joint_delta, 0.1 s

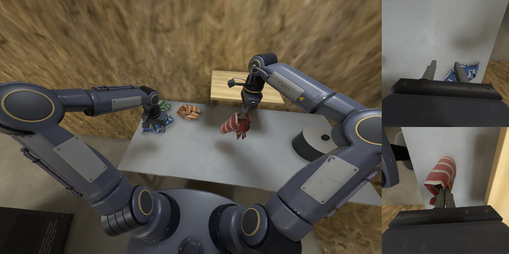R joints 19 39 56 75 135 -98 -54, 495 -172 294, -10 0 -100, 100 0 -10, 3. L joints 23 22 31 106 -36 62 20, 429 237 182, 0 0 -100, 9 100 0, 45. Torso joints 523. Base. Head 8 52. Camera 48 11 730, 61 9 -79, 14 -99 0

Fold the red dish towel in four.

R490528488494505489507497 B500500500 E499500
